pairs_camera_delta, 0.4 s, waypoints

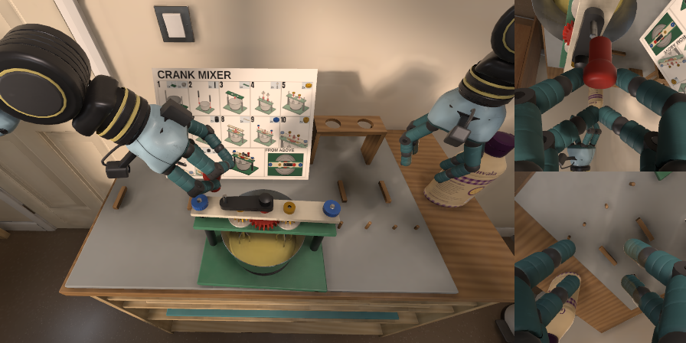R 301 -18 429, 0 64 77, -77 -50 41, 40, tips 19 -28 131, 19 28 132, -19 28 131, -19 -28 131. L -59 -6 374, 61 36 71, -27 -74 61, 20, tips 19 18 130, 19 -19 130, -19 -7 127, -19 5 126. Base. Head 0 50. Camera 1431, 0 -64 -77

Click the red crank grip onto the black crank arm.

R: position x=-1 y=+0 z=+0 grip=+1 thumb thumb_x=+0 thumb_y=+0 thumb_z=+0 index index_x=+0 index_y=+0 index_z=+0 middle middle_x=+0 middle_y=+1 middle_z=+0 ring ring_x=+0 ring_y=+0 ring_z=+0 | L: position x=+6 y=+1 z=-6 rotation rx=-0.3 ry=+0.7 rz=+0.6 grip=-14 thumb thumb_x=+0 thumb_y=-15 thumb_z=-6 index index_x=+0 index_y=+23 index_z=-10 middle middle_x=+0 middle_y=+10 middle_z=-5 ring ring_x=+0 ring_y=-9 ring_z=-5
